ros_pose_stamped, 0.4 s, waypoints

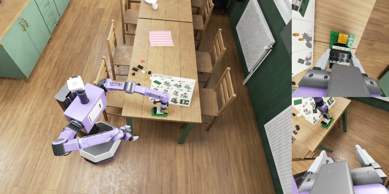R 505 -71 1091, 31 57 -76, 88 -48 0, 94. L 611 372 827, 0 0 -100, 35 -94 0, 62. Base. Camera 772 -557 2431, -19 51 -84, 91 40 4
right_pose: {position: {x: 0.5054, y: -0.0705, z: 1.0911}, orientation: {x: -0.807, y: -0.479, z: -0.295, w: 0.177}}
right_gripper: {position: 0.0940}
left_pose: {position: {x: 0.6112, y: 0.3718, z: 0.8266}, orientation: {x: -0.984, y: -0.177, z: 0.000, w: 0.002}}
left_gripper: {position: 0.0623}
base: {forward: 0.0000, left: 0.0000, turn_left: 0.000}

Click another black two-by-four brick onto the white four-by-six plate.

right_pose: {position: {x: 0.5056, y: -0.0705, z: 1.0912}, orientation: {x: -0.807, y: -0.479, z: -0.296, w: 0.176}}
left_pose: {position: {x: 0.6075, y: 0.3698, z: 0.8031}, orientation: {x: -0.984, y: -0.177, z: 0.000, w: 0.002}}
left_gripper: {position: 0.0524}
base: {forward: 0.0001, left: 0.0000, turn_left: 0.000}
